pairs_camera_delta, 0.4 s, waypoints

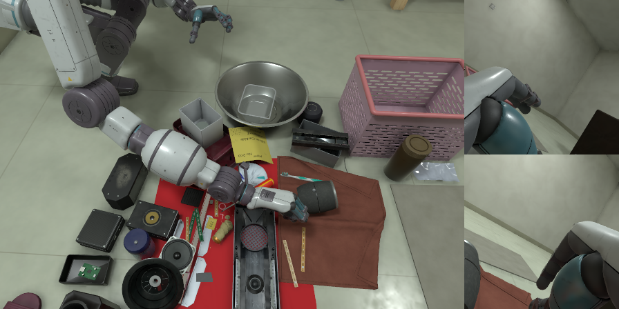R 203 196 910, 61 62 49, 69 -12 -71, 5, tips 22 40 153, 24 77 155, 8 54 93. L -87 -460 1109, 7 90 -43, -92 23 33, 119, tips 21 13 152, 30 -130 154, 6 -130 154. Camera 992, 0 -57 -82

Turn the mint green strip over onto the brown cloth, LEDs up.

R: position x=-3 y=-4 z=-3 rotation rx=-0.5 ry=-0.3 rz=+0.2 grip=+4 thumb thumb_x=+0 thumb_y=-4 thumb_z=+0 index index_x=+0 index_y=+4 index_z=+0 middle middle_x=+0 middle_y=+0 middle_z=+0 | L: position x=+0 y=+0 z=+0
